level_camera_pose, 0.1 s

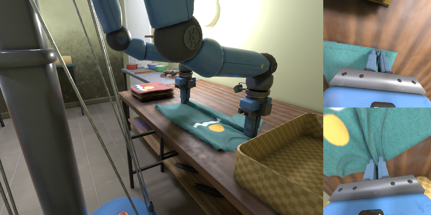R 297 309 563, 1 100 1, 88 -1 47, 12. L 113 309 904, 0 100 0, 88 0 47, 12. Base. Camera 324, -1 35 94, 100 2 0
R574577391501600501588499547012 L528577476500600500588500547012 B500500500

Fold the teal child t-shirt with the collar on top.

R574578391501600501588499547007 L528578476500600500588500547008
